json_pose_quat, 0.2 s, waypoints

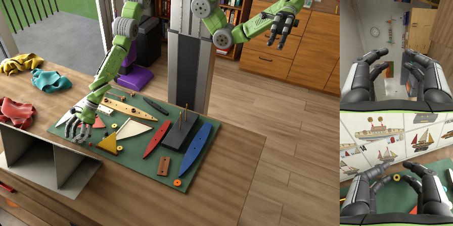R 732 -182 37, 68 -19 -71, -26 -97 0, 27, tips 18 -22 146, 18 22 147, -18 22 147, -18 -22 147. L 339 479 495, 100 0 -8, -8 0 -100, 35, tips 18 26 147, 18 -25 146, -18 -25 146, -18 25 146. Base. Camera 1243 534 935, -65 -32 -69, -45 89 1
{"right": {"position": [0.732, -0.182, 0.037], "rotation": [0.052, 0.916, -0.121, 0.379], "gripper": 0.027, "thumb": [0.018, -0.022, 0.146], "index": [0.018, 0.022, 0.147], "middle": [-0.018, 0.022, 0.147], "ring": [-0.018, -0.022, 0.147]}, "left": {"position": [0.339, 0.479, 0.495], "rotation": [0.478, -0.521, 0.520, -0.479], "gripper": 0.035, "thumb": [0.018, 0.026, 0.147], "index": [0.018, -0.025, 0.146], "middle": [-0.018, -0.025, 0.146], "ring": [-0.018, 0.025, 0.146]}, "base": [0.000, 0.000, 0.000]}

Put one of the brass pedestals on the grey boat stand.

{"right": {"position": [0.732, -0.183, 0.036], "gripper": 0.026, "thumb": [0.018, -0.021, 0.146], "index": [0.018, 0.020, 0.147], "middle": [-0.018, 0.020, 0.147], "ring": [-0.018, -0.021, 0.147]}, "left": {"thumb": [0.018, 0.026, 0.146], "index": [0.018, -0.026, 0.146], "middle": [-0.018, -0.026, 0.146], "ring": [-0.018, 0.026, 0.147]}}
